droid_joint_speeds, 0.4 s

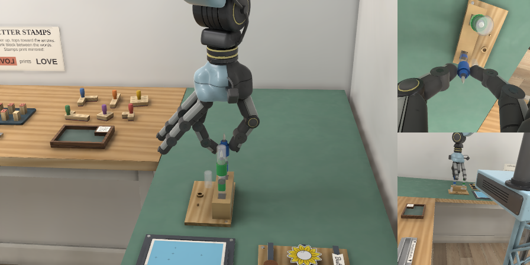R joints 19 48 44 105 -46 46 -131, 695 152 130, 1 0 -100, -100 -2 -1, 18, tips 0 -22 176, 30 124 157, 0 19 179, -30 125 157. Torso joints 530. Camera 572 -835 630, 7 90 -43, 100 -9 -3

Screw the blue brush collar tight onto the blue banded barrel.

[-0.22, -0.13, -0.32, 0.00, 0.31, -0.14, 1.19, 0.99, 0.000, 0.013, -0.006, 0.000, -0.018, 0.015, 0.000, -0.023, -0.011, 0.000, -0.013, 0.012, 0.000]
